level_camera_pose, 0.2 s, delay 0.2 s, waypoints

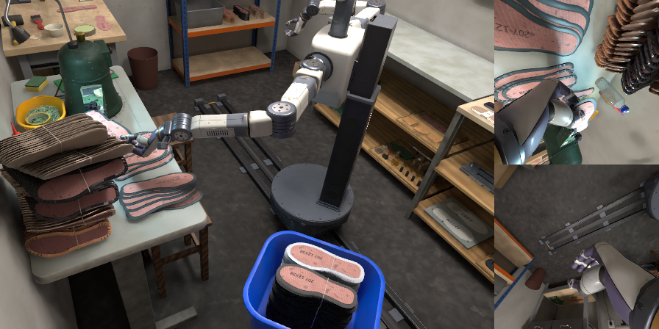R 290 821 2206, -73 31 61, 24 95 -20, 20, tips 15 29 124, 21 65 125, 4 64 125, -12 65 121, -27 68 109. L -370 800 1025, -97 -10 23, 12 -99 7, 0, tips 15 -36 125, 21 -51 125, 4 -52 123, -12 -48 122, -28 -50 109. Base. Camera 1706, 4 65 76, 100 -6 0
R573705802427531561524595480020t500500500i500500500m500500500r500500500l500500500 L407700506403490523512401507000t500500500i500500500m500500500r500500500l500500500 B500500500

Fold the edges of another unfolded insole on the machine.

R572705802427532561524595480020l499499501 L405700504406490532512401506000t501487495i499509497r500501499
